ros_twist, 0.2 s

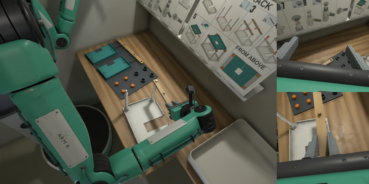R 479 -416 995, 11 70 -70, 99 -15 1, 21. L 556 154 1233, 75 -45 -48, -54 -84 -6, 110. Base. Camera 137 -609 1610, 34 44 -83, 84 -54 6

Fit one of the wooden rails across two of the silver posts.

right_twist: {linear: {x: 0.003, y: 0.003, z: -0.008}, angular: {x: 0.00, y: 0.00, z: 0.00}}
right_gripper: {position: 0.000}
left_twist: {linear: {x: 0.000, y: 0.000, z: 0.000}, angular: {x: 0.00, y: 0.00, z: 0.00}}
left_gripper: {position: 0.110}
cmd_vel: {linear: {x: 0.000, y: 0.000}, angular: {z: 0.00}}
